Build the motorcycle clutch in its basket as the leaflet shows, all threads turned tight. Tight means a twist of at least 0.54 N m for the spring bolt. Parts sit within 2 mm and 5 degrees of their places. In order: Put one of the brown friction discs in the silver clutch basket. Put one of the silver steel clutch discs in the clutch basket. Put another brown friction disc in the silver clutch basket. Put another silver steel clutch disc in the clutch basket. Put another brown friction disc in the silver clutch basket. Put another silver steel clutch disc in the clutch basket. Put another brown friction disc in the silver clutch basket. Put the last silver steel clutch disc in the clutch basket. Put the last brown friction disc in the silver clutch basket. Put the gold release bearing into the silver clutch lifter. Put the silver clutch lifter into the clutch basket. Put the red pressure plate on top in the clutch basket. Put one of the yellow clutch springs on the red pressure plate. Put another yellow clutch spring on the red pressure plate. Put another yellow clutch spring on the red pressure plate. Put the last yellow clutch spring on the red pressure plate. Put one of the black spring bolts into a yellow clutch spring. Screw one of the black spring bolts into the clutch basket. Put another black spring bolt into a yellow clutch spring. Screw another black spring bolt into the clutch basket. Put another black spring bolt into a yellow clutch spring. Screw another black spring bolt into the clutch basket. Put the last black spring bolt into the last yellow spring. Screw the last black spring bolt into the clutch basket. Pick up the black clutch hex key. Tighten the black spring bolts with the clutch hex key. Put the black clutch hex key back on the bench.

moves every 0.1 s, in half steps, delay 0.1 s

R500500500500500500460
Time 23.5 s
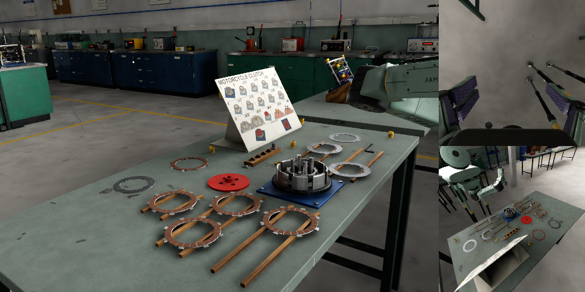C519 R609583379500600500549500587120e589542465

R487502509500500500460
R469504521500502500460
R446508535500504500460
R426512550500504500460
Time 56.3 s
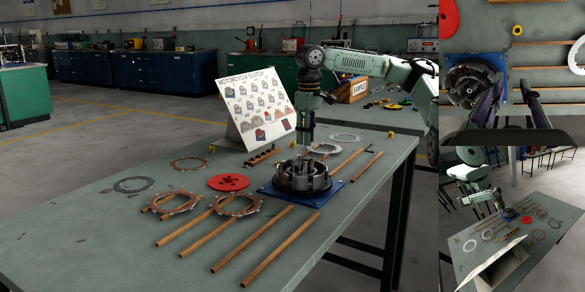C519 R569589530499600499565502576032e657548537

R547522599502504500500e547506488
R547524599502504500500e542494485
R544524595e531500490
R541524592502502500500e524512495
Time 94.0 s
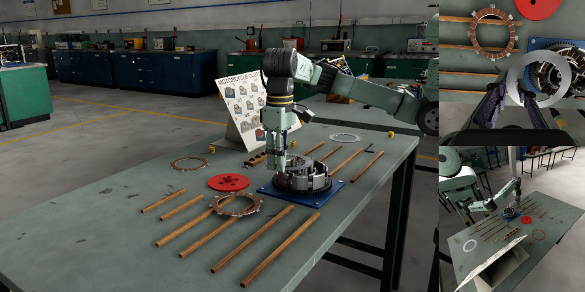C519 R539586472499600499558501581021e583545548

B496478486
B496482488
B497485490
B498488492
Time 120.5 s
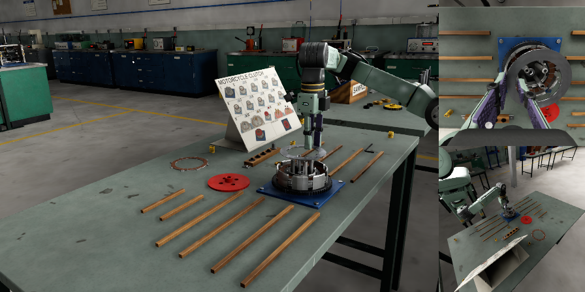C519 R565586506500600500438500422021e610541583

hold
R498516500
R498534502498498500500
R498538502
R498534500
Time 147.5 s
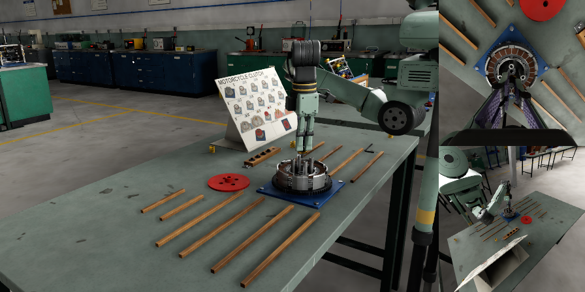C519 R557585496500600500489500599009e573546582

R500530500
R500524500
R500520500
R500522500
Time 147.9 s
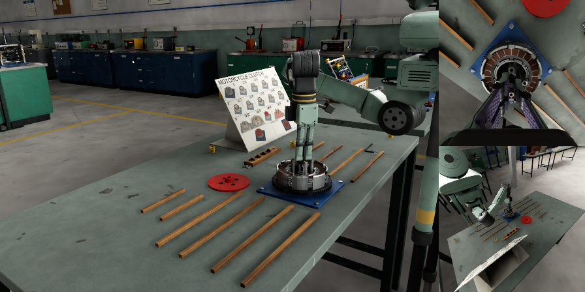C519 R557592496500600500489500599009e572549583

R500522500
R500518500498500500500
R500510500e503504505
Re502498502
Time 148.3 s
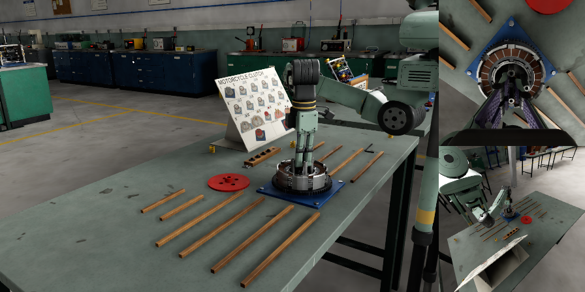C519 R557596496500600500489500599009e572552584

hold
hold
hold
R500500502500500500510
R500500502500500500505
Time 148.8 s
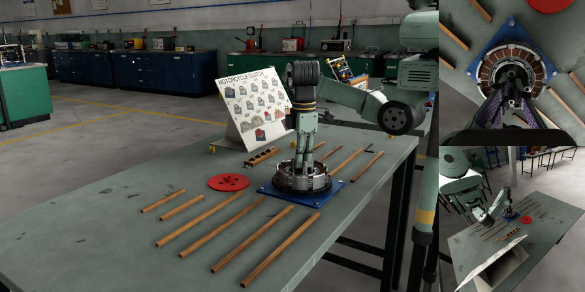C519 R557597496500600499489501599009e572552584

hold
hold
hold
hold
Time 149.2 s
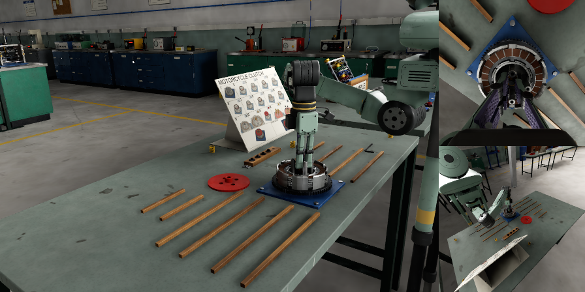C519 R557596496500600499489501599013e572552584

R498496502
R498488502
R498474502
R498462502
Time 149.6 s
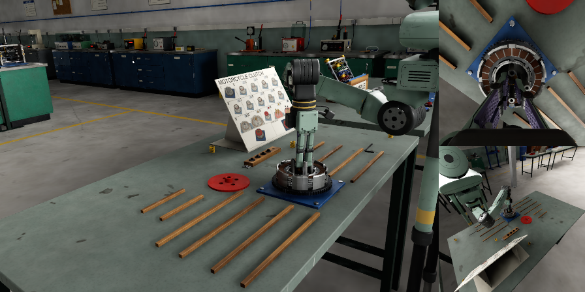C519 R557595496500600499489501599013e572551584

R500460500
R500464500
R502474500
R500488498
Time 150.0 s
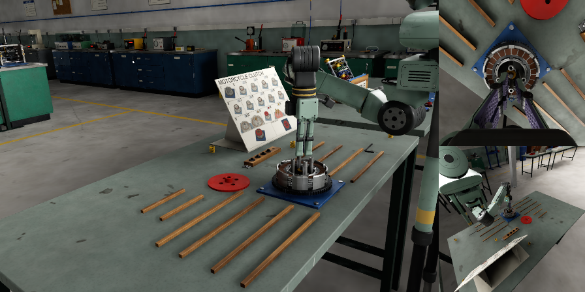C519 R557587496500600499489501599014e573548583

hold
R500500500
hold
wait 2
R479506506500506500524
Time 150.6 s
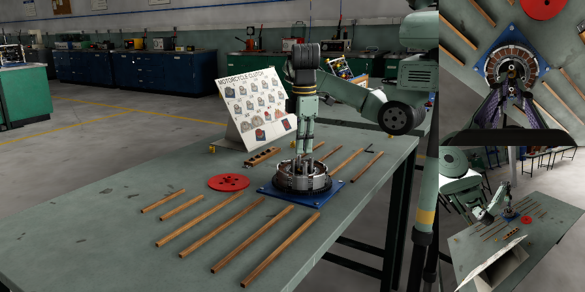C519 R557586496500600500489500599014e573547583

R456510513500510500500
R431514520500516498500e500504502
R415518523500522500500
R402522528500524502500
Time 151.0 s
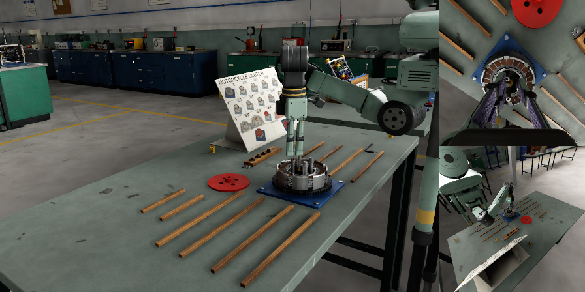C519 R545588499501600500498500600032e572548583

R398522529500524500500
R396522529500526500500
R397522527500526502500e484506481
R405520525501524504500e483502479
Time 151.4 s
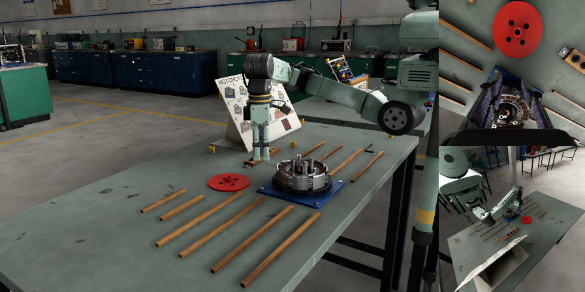C519 R526592505502600499515500599038e570551581

R413518524501522504500e481506477
R432514518500516502500e486506482
R451510512500512502500
R476504505
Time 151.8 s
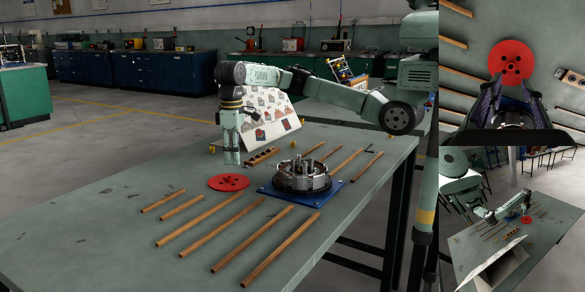C519 R507596510501600499530500595038e566553576

R494502501
hold
R500500500
hold
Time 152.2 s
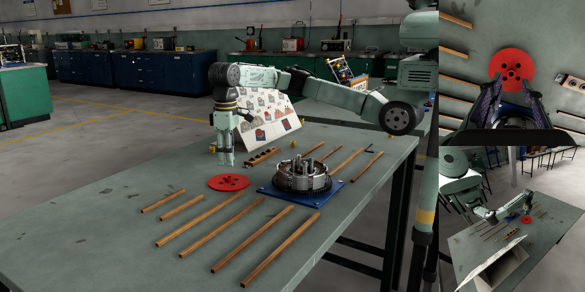C519 R504597511500600500533500594038e565553575

hold
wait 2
R500518498
R500538498
R500550498500498500500
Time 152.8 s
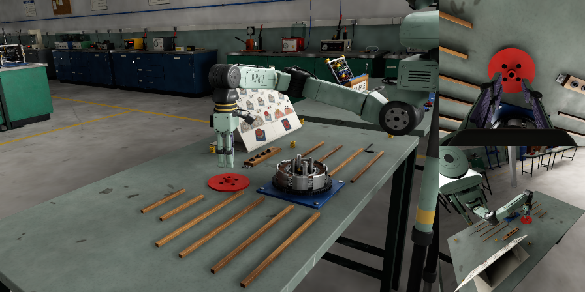C519 R504600510500600500533500594038e565554575

R498548500
R500542500
R500528500e501508504
R500514500
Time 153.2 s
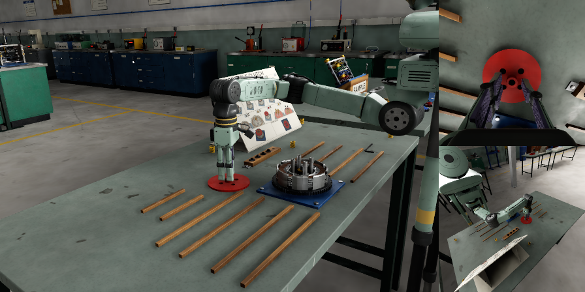C519 R504610510500600500532500595038e565560577

R500504500
hold
R500500500500500500462
hold
hold
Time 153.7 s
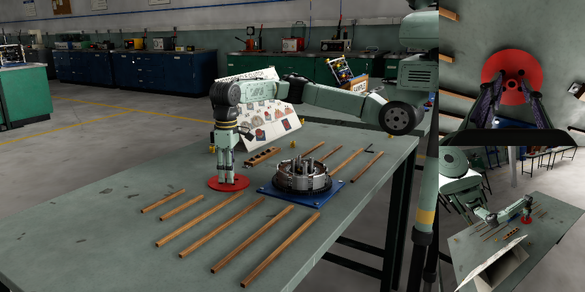C519 R504610510500600500532500595038e565560577

hold
hold
hold
hold
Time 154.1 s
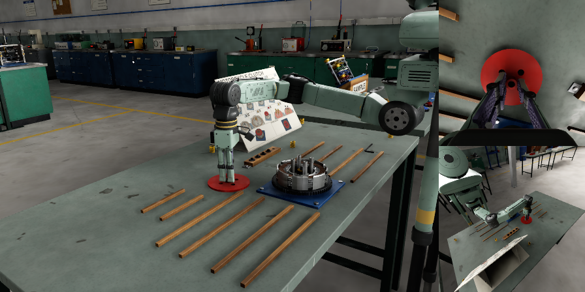C519 R504610510500600500532500595022e565560577

hold
hold
hold
hold
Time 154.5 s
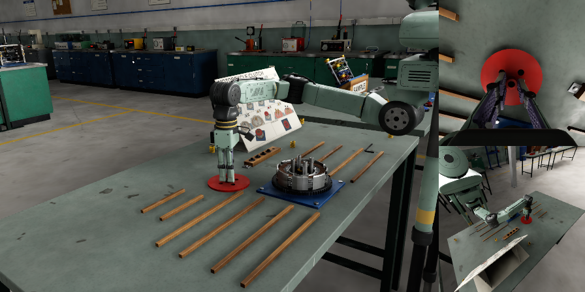C519 R504610510500600500532500595022e565560577

hold
R500478500
R506454499
R525434493500504500500
R546426487500510500500e515456505
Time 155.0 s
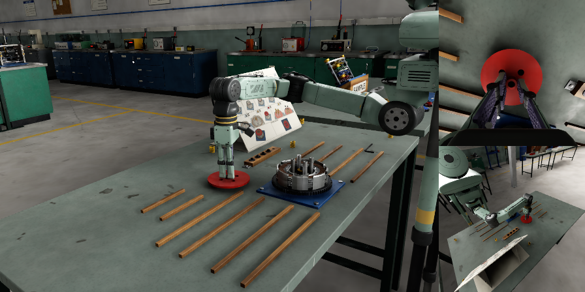C519 R505604510500600500532500595022e565556577

R568428482500514500500e523454514
R583436479500516500500e526458515
R593446475500518498500e526462515
R597454474500518498500e523466512
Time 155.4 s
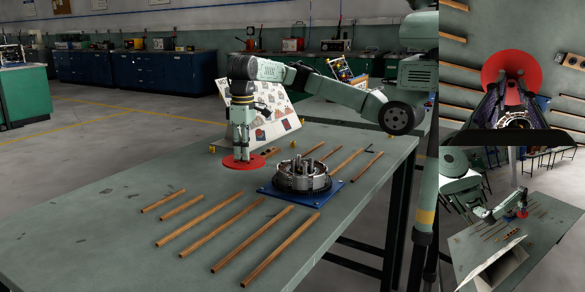C519 R521589506499600500542501591022e571546580

R602466471500520498500e523468512
R606480470500520498500e522470510
R599494474500518498500e520476508
R591502475500518498500e517480505
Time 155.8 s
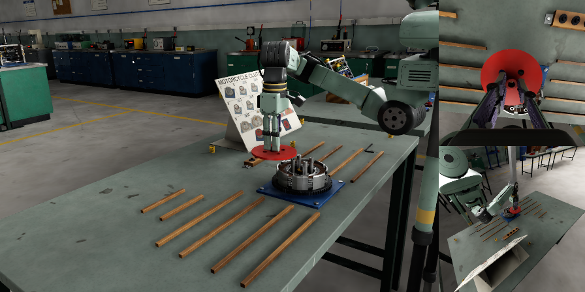C519 R540584501499600500554501584022e575541582

R568504482499514496500e511486502
R547502488500510498500
R523502493
hold
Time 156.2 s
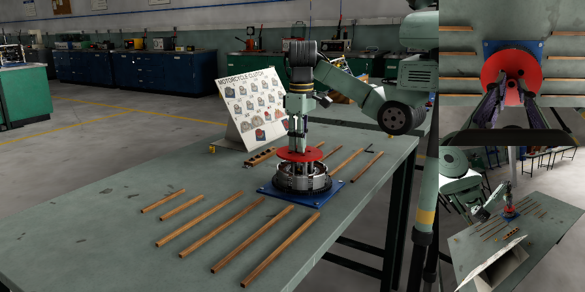C519 R556584497500600500562500578022e578537583

R500498500500500498500
R500498500
hold
hold
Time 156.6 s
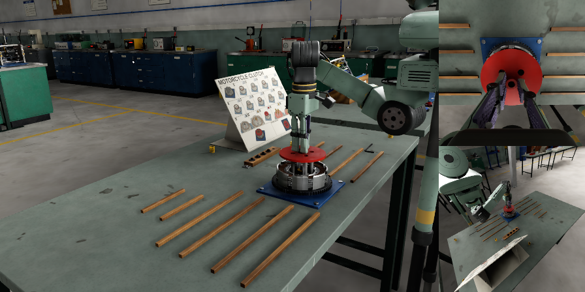C519 R557584496500600500563500578022e578537583

hold
R500510500
R502520500
R502520500
R500514500
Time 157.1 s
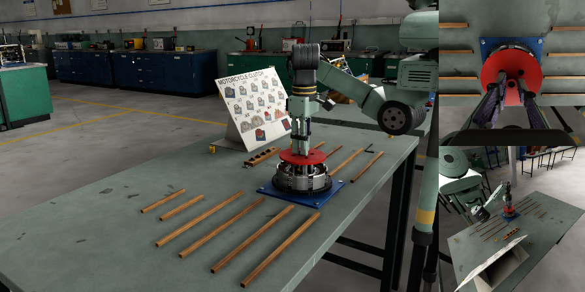C519 R557587496500600500563500578022e577538583

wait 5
R500508500
hold
R500506500
hold
hold
R498506498
R500506498
hold
R502506498
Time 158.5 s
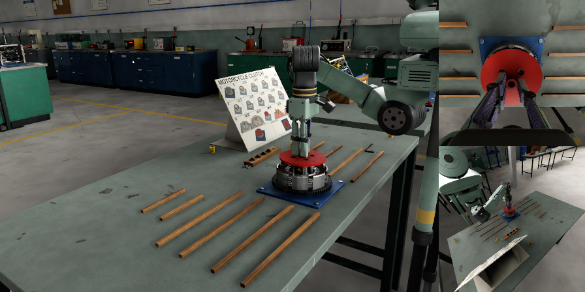C519 R557587496500600500563500578022e577539583

hold
R502508500500498500500
R500510500
R500510500500498500500
hold
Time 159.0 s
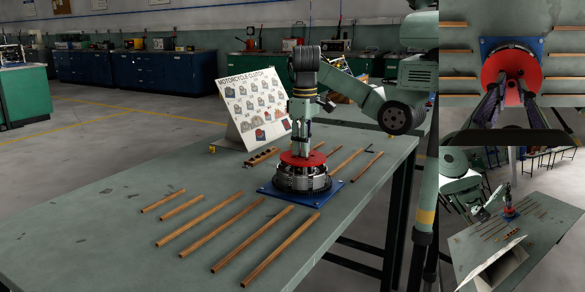C519 R557587496500600500562500578022e577539583

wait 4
R500508502
R502506502
R503506504
R501506504
R498506502
R496506503
R496506501
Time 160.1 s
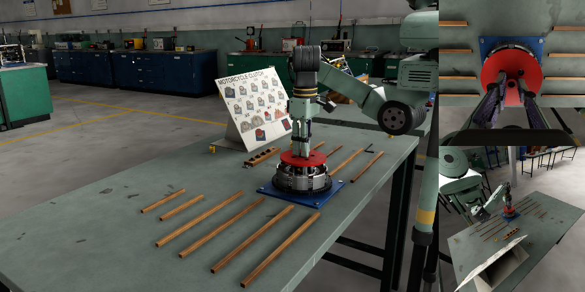C519 R557587496500600500562500579022e577539583

R496506499
R496506499500500500500
R495506497
R497506496
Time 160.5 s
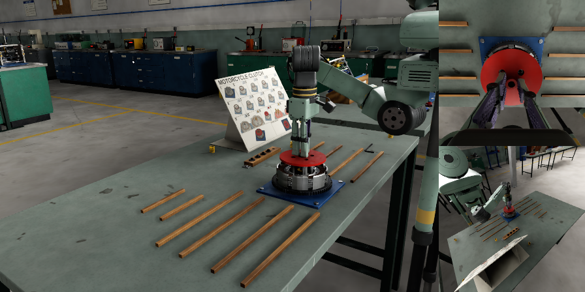C519 R557587496500600500562500579022e577539583

R501500496
hold
R504496497
hold
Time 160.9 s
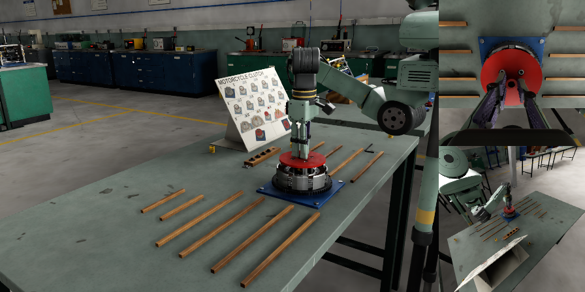C519 R557588496500600501562499578022e577539583

R504498499
R506498499
R504498501
hold
